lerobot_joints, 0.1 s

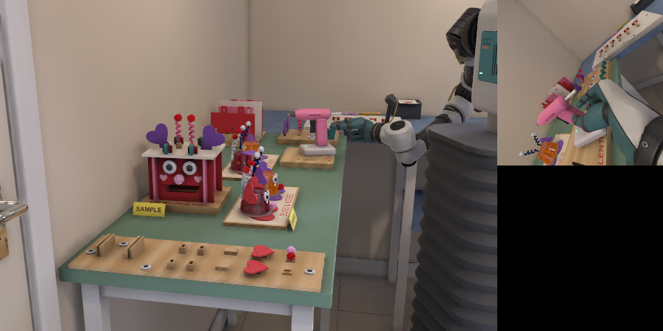R joints -48 43 118 -61 -80 -156, 262 -493 113, 92 -39 -8, -39 -92 -1, 7, tips 15 32 124, 15 63 126, 7 44 74, -10 41 66, -22 39 59. Torso joints 360. Base. Camera 774 1088 434, -14 -95 -27, -99 15 0
{"j1.pos": -48.2, "j2.pos": 42.8, "j3.pos": 117.9, "j4.pos": -61.5, "j5.pos": -80.1, "j6.pos": -155.6, "grip.pos": 7, "thumb_x.pos": 14.7, "thumb_y.pos": 31.5, "thumb_z.pos": 124.5, "index_x.pos": 15.1, "index_y.pos": 62.8, "index_z.pos": 125.8, "middle_x.pos": 6.6, "middle_y.pos": 43.6, "middle_z.pos": 73.8, "ring_x.pos": -9.7, "ring_y.pos": 40.6, "ring_z.pos": 65.6, "little_x.pos": -21.6, "little_y.pos": 39.4, "little_z.pos": 59.3, "t1.pos": 360.0, "forward.pos": 0.0, "left.pos": 0.0, "turn_left.pos": 0.0}

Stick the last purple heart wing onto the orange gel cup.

{"j1.pos": -48.1, "j2.pos": 45.2, "j3.pos": 115.7, "j4.pos": -61.0, "j5.pos": -80.2, "j6.pos": -154.7, "grip.pos": 7, "thumb_x.pos": 14.7, "thumb_y.pos": 31.7, "thumb_z.pos": 124.5, "index_x.pos": 14.8, "index_y.pos": 62.6, "index_z.pos": 125.8, "middle_x.pos": 6.5, "middle_y.pos": 43.7, "middle_z.pos": 73.9, "ring_x.pos": -9.8, "ring_y.pos": 40.6, "ring_z.pos": 65.7, "little_x.pos": -21.4, "little_y.pos": 39.3, "little_z.pos": 58.8, "t1.pos": 360.0, "forward.pos": 0.0, "left.pos": 0.0, "turn_left.pos": 0.0}
